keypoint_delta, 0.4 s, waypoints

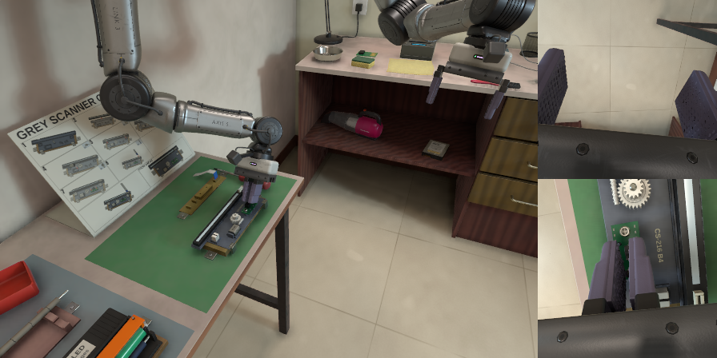R -69 566 686, -25 82 -52, -90 0 43, 8. L 356 298 624, -24 94 -23, -84 -8 54, 94. Base. Camera 621, -2 60 80, 100 4 0

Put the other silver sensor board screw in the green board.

R500503500510500495490500505 L500500500 B500500500
